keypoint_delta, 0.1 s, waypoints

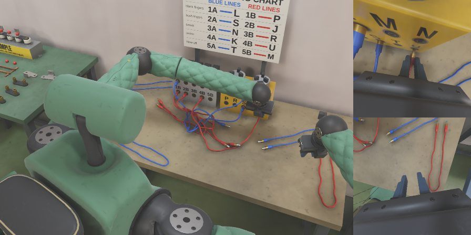R 428 899 852, -1 91 42, 100 0 3, 27. L 341 1019 1213, 20 87 45, 92 0 -40, 12. Base. Camera 1076, -2 65 76, 100 3 0

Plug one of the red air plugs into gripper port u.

R500500501500500500500501498 L504500510489500505511500495 B500500500
